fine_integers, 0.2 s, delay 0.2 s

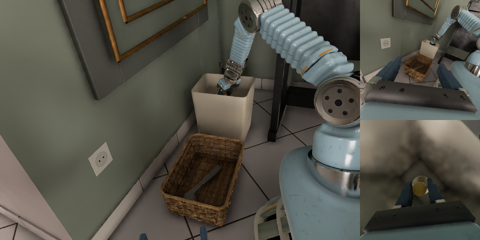R 339 -746 202, 26 -33 -91, -78 -63 0, 39. L 437 105 425, 11 -99 -13, -99 -12 6, 94. Camera 347 327 837, 17 -80 -57, -99 -11 -13
33907,-74608,20207,26135,-12537,5762,3856,43732,10468,42520,14160,-11927,11855,9400

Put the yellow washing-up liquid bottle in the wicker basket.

33882,-74535,20198,26081,-12504,5834,0,43732,10485,42519,14148,-11928,11868,9400
